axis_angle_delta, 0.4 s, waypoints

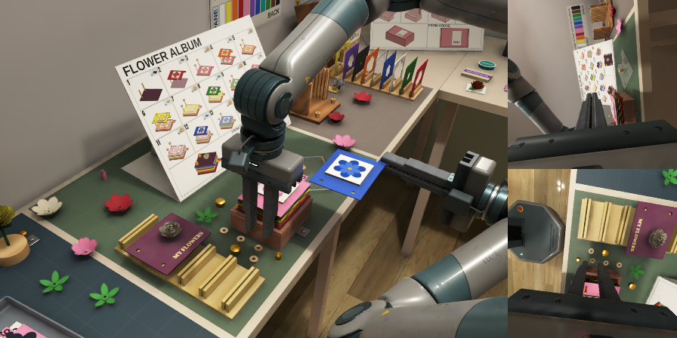R 569 24 60, -1 0 -100, 100 2 -1, 24. L 421 -179 148, 100 -8 0, 0 0 -100, 1. Base. Camera 252 536 631, 44 -68 -59, -83 -56 2

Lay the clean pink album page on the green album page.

right position: 0.0 0.0 -1.8; rotation: 0.63 -0.52 -0.58 0.3
left position: -0.1 0.0 0.1; gripper: 0.3
base: 0.0 0.0 0.0
